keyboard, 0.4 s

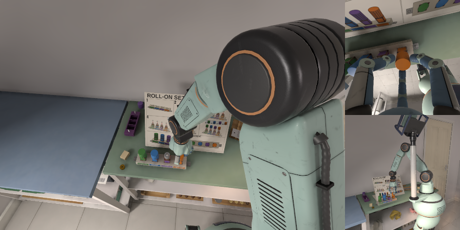R 34 663 289, 0 100 -1, 68 -1 -73, 37, tips 0 -27 146, 23 14 147, -23 13 147. Base. Camera 1562, 0 78 62, 100 0 0

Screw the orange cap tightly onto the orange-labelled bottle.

> r2 q11 z2 middle -1 1 0
